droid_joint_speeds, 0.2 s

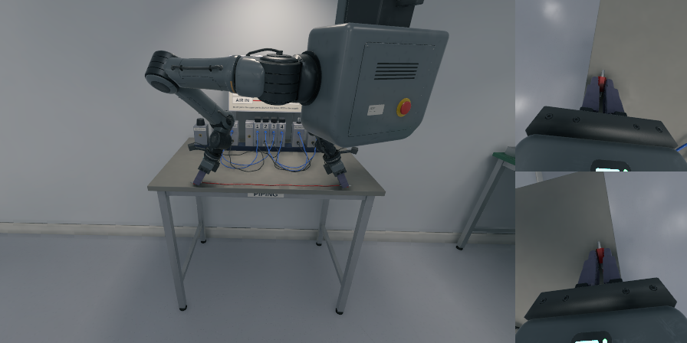R joints 93 -6 -134 128 -66 3 152, 160 -160 17, -20 -45 -87, -91 41 0, 13. L joints 95 49 -134 113 -72 -34 44, 408 408 17, 20 46 -87, 92 -39 0, 13. Torso joints 617. Base. Camera -524 539 504, 82 -36 -44, -39 -92 2

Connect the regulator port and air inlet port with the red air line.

[0.10, 0.01, 0.11, 0.10, -0.05, 0.08, 0.05, 1.00, 0.11, 0.05, 0.03, 0.10, -0.11, 0.04, 0.02, 1.00, 0.000, 0.000, 0.000, 0.00]
